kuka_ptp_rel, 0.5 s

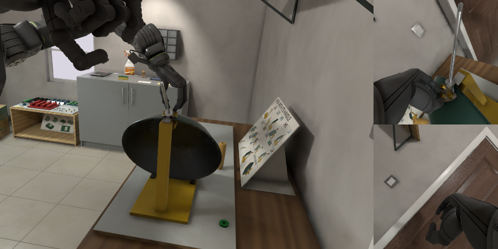R joints 84 63 -56 113 42 -65 50, 602 -278 510, 64 0 -77, 77 0 64, 11, tips 14 23 91, 14 56 92, 5 36 62, -8 34 55, -17 33 50. L joints 124 52 -124 106 82 -50 46, 565 217 321, -1 0 -100, -98 21 0, 10, tips 12 -28 104, 18 -52 105, 3 -48 105, -11 -46 102, -23 -48 92. Torso joints 785. Base. Camera 701 -531 538, -11 94 -33, 99 15 8

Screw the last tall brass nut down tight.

R: PTP_REL {A1 0.01, A2 -0.03, A3 -0.01, A4 0.10, A5 -0.06, A6 -0.09, A7 0.07}
R: GRIP(10.8)
L: PTP_REL {A1 -1.05, A2 -9.97, A3 0.02, A4 -0.94, A5 -4.88, A6 -20.92, A7 41.25}
L: GRIP(12.4)
L: SET_thumb({thumb_x -0.4, thumb_y 1.0, thumb_z -0.2})
L: SET_middle({middle_x 0.0, middle_y -1.1, middle_z 0.0})
L: SET_ring({ring_x 0.0, ring_y -3.1, ring_z 0.0})
L: SET_little({little_x 0.0, little_y -2.0, little_z 0.0})
